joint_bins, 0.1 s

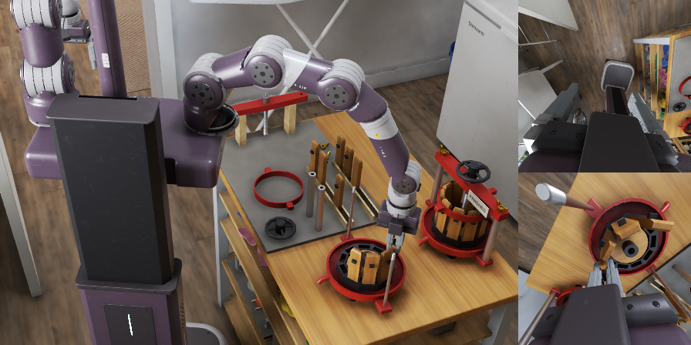R joints 103 61 26 62 0 30 93, -42 -648 142, 0 -1 -100, 27 96 -1, 11. L joints 8 8 15 125 0 32 -8, 345 225 386, 0 0 -100, 0 -100 0, 94. Torso joints 906. Base. Camera -1302 -405 1408, 77 6 -64, 8 -100 1

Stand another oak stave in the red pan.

128 128 128 128 128 128 128 86 128 128 128 128 128 128 128 255 128 128 128 128
